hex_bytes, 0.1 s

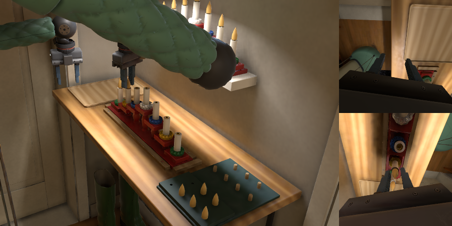R -123 541 1244, 0 100 0, -58 0 -82, 28. L -360 577 1329, 0 100 0, 92 0 38, 56. Base. Camera 684, 2 47 88, 100 -5 0

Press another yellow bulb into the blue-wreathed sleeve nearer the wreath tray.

88E7FE796800800800BF38068008048008008007DC800800800
